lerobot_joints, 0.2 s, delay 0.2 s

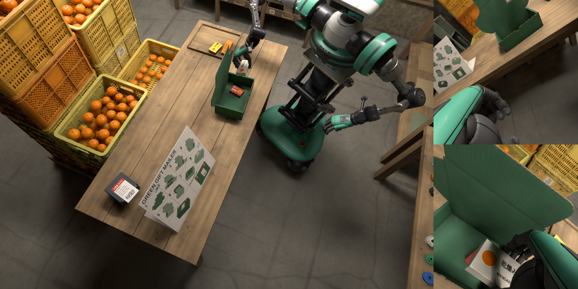R joints 75 72 -70 126 66 -96 109, 418 -263 209, -9 30 -95, 54 -78 -31, 50, tips 15 15 124, 21 79 125, 4 79 125, -12 79 122, -27 76 109. L joints -35 46 40 138 82 -77 -34, 301 301 166, 1 0 -100, -65 76 0, 36, tips 15 -22 124, 21 -72 125, 4 -72 126, -12 -73 122, -28 -75 109. Torso joints 288. Base. Camera 1226 506 1409, -29 -35 -89, -79 62 1
{"right_j1.pos": 75.4, "right_j2.pos": 72.3, "right_j3.pos": -70.1, "right_j4.pos": 126.3, "right_j5.pos": 66.4, "right_j6.pos": -96.1, "right_j7.pos": 108.8, "right_grip.pos": 52, "right_thumb_x.pos": 15.0, "right_thumb_y.pos": 14.8, "right_thumb_z.pos": 124.3, "right_index_x.pos": 20.8, "right_index_y.pos": 79.4, "right_index_z.pos": 125.4, "right_middle_x.pos": 3.5, "right_middle_y.pos": 79.3, "right_middle_z.pos": 125.0, "right_ring_x.pos": -12.4, "right_ring_y.pos": 78.8, "right_ring_z.pos": 121.9, "right_little_x.pos": -27.1, "right_little_y.pos": 75.8, "right_little_z.pos": 109.1, "left_j1.pos": -34.6, "left_j2.pos": 46.3, "left_j3.pos": 40.3, "left_j4.pos": 138.4, "left_j5.pos": 82.3, "left_j6.pos": -77.4, "left_j7.pos": -33.7, "left_grip.pos": 37, "left_thumb_x.pos": 15.4, "left_thumb_y.pos": -21.5, "left_thumb_z.pos": 124.1, "left_index_x.pos": 21.0, "left_index_y.pos": -72.1, "left_index_z.pos": 125.4, "left_middle_x.pos": 4.2, "left_middle_y.pos": -72.1, "left_middle_z.pos": 125.5, "left_ring_x.pos": -12.1, "left_ring_y.pos": -73.0, "left_ring_z.pos": 121.9, "left_little_x.pos": -27.7, "left_little_y.pos": -74.6, "left_little_z.pos": 109.3, "t1.pos": 287.9, "forward.pos": 0.0, "left.pos": 0.0, "turn_left.pos": 0.0}

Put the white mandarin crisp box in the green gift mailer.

{"right_j1.pos": 74.0, "right_j2.pos": 51.5, "right_j3.pos": -77.6, "right_j4.pos": 110.3, "right_j5.pos": 47.6, "right_j6.pos": -100.1, "right_j7.pos": 111.3, "right_grip.pos": 36, "right_thumb_x.pos": 13.0, "right_thumb_y.pos": 28.8, "right_thumb_z.pos": 122.3, "right_index_x.pos": 21.8, "right_index_y.pos": 71.4, "right_index_z.pos": 124.4, "right_middle_x.pos": 3.7, "right_middle_y.pos": 74.6, "right_middle_z.pos": 124.2, "right_ring_x.pos": -12.1, "right_ring_y.pos": 76.5, "right_ring_z.pos": 121.7, "right_little_x.pos": -27.2, "right_little_y.pos": 75.6, "right_little_z.pos": 109.1, "left_j1.pos": -34.6, "left_j2.pos": 46.2, "left_j3.pos": 40.3, "left_j4.pos": 138.3, "left_j5.pos": 82.4, "left_j6.pos": -77.4, "left_j7.pos": -33.8, "left_grip.pos": 37, "left_thumb_x.pos": 15.5, "left_thumb_y.pos": -21.3, "left_thumb_z.pos": 124.2, "left_index_x.pos": 20.9, "left_index_y.pos": -71.8, "left_index_z.pos": 125.4, "left_middle_x.pos": 4.2, "left_middle_y.pos": -71.9, "left_middle_z.pos": 125.5, "left_ring_x.pos": -12.2, "left_ring_y.pos": -72.3, "left_ring_z.pos": 121.8, "left_little_x.pos": -27.8, "left_little_y.pos": -74.5, "left_little_z.pos": 109.3, "t1.pos": 287.8, "forward.pos": 0.0, "left.pos": 0.1, "turn_left.pos": 0.0}
